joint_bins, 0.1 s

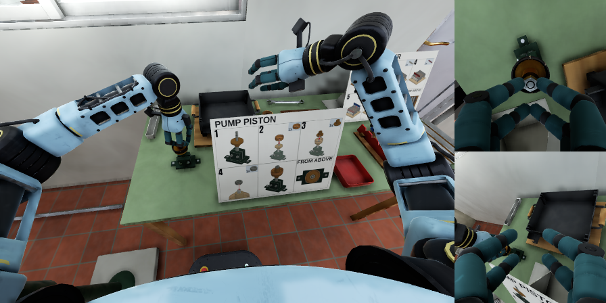R joints 52 47 -24 117 -106 78 -52, 534 -138 1141, 58 57 -58, 37 -82 -44, 30, tips 19 -23 131, 19 23 131, -19 23 131, -19 -23 131. L joints 82 31 -80 89 83 -96 -142, 506 112 947, 0 0 -100, 94 -34 0, 12, tips 19 14 130, 19 -14 130, -19 -7 127, -19 7 127. Torso joints 681. Base. Camera 126 -8 1373, 60 -6 -80, -10 -99 0

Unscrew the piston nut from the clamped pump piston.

128 128 128 128 128 128 128 70 128 128 128 128 128 128 128 128 128 128 128 128 127 126 130 124 127 127 164 0 128 127 127 128 128 128 128 128 128 128 128 128 128 128 128 128
